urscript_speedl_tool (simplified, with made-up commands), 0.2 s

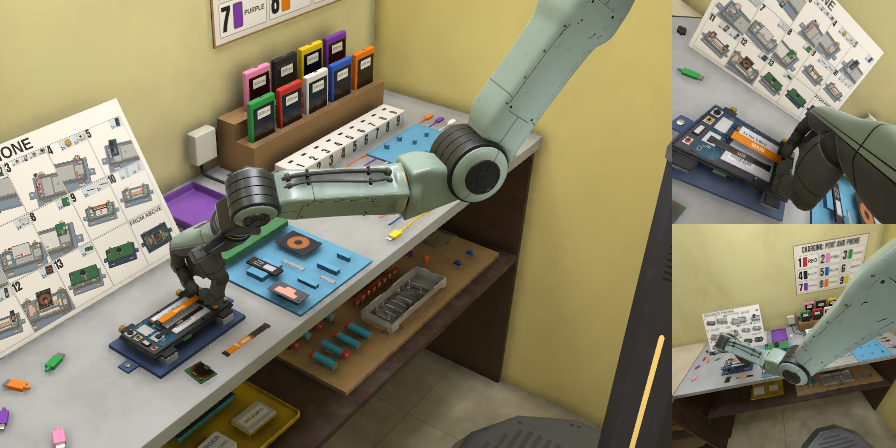R -213 834 1125, 1 100 1, -72 0 69, 0, tips 22 42 129, 24 68 131, 8 53 76, -14 51 68. Camera 874, 1 52 85, 100 -1 0

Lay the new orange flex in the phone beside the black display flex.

speedl(in_tool([0.002, -0.001, 0.014, 0.00, 0.00, 0.00]), a=5)
rq_move(255)
set_thumb([0.000, 0.000, 0.000])
set_index([0.000, 0.000, 0.000])
set_middle([0.000, 0.000, 0.000])
set_ring([0.000, 0.000, 0.000])
